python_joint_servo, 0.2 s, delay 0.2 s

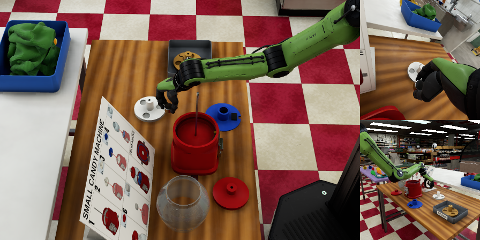R joints 22 27 77 -85 65, 543 -433 103, 1 14 -99, 32 -94 -13, 25, tips 16 26 124, 24 66 126, 6 67 125, -10 43 55. Torso joints 748. Base. Camera 991 616 1406, -27 -58 -77, -91 41 1
arm.servo_j([0.389, 0.473, 1.343, -1.483, 1.137])
arm.gripper.move(0.025)
arm.move_thumb(0.016, 0.026, 0.124)
arm.move_index(0.024, 0.066, 0.126)
arm.move_middle(0.006, 0.067, 0.125)
arm.move_ring(-0.010, 0.043, 0.055)
torso.move(0.748)
base.move(0.000, 0.000, 0.000)

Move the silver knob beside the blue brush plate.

arm.servo_j([0.260, 0.524, 1.474, -1.651, 1.455])
arm.gripper.move(0.011)
arm.move_thumb(0.017, 0.037, 0.121)
arm.move_index(0.023, 0.060, 0.124)
arm.move_middle(0.006, 0.062, 0.123)
arm.move_ring(-0.010, 0.044, 0.055)
